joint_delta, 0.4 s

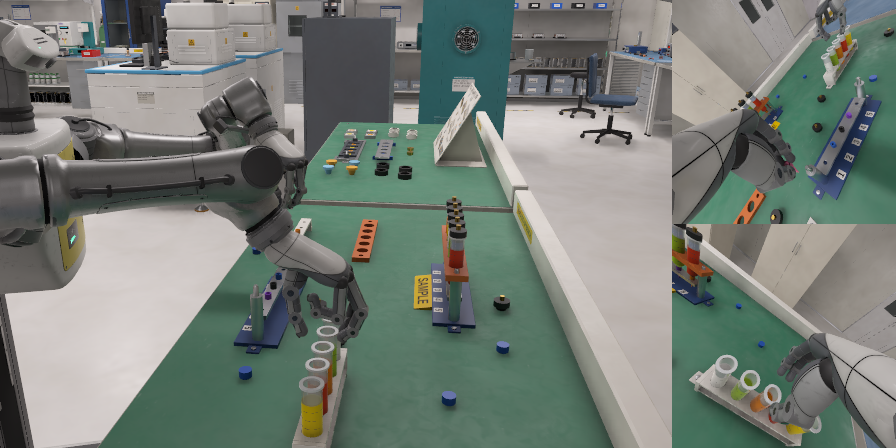R joints 66 108 -63 107 -97 59 -136, 536 -501 151, 0 0 -100, 94 -34 0, 41, tips 14 22 134, 26 79 135, 6 79 135, -11 44 71. L joints 71 39 -43 127 67 -91 46, 547 -6 181, 0 1 -100, -68 73 0, 3, tips 17 -39 134, 26 -58 135, 7 -59 135, -11 -47 60. Torso joints 573. Base. Camera 397 -1249 567, 19 92 -33, 98 -21 0

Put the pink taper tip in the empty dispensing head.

R500500500501500500501501t500500500i500500500m500500500r500499499 L457447436489431557450497t500491497i499504498m500505498r500501500 B500500500
